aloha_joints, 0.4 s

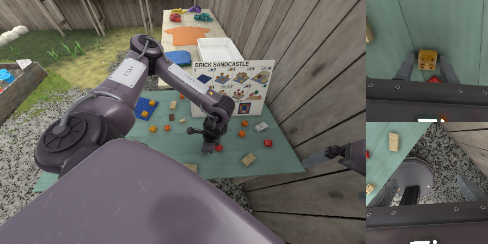R joints 150 46 -129 124 -76 37 158, 390 -211 268, 0 0 -100, 0 -100 0, 110. L joints 93 33 -112 118 -70 -8 107, 367 108 20, 0 0 -100, 91 41 0, 45. Torso joints 637. Base. Head 39 55. Camera 110 45 597, 44 36 -82, 63 -78 0
[1.618, 0.583, -1.962, 2.055, -1.227, -0.139, 1.867, 0.41, 2.623, 0.805, -2.255, 2.164, -1.326, 0.638, 2.765, 1.00, 0.637, 0.000, 0.000, 0.000, 0.684, 0.967]

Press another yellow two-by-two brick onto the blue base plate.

[1.618, 0.581, -1.961, 2.053, -1.228, -0.136, 1.868, 0.07, 2.623, 0.805, -2.255, 2.164, -1.326, 0.637, 2.764, 1.00, 0.637, 0.000, 0.000, 0.000, 0.682, 0.967]
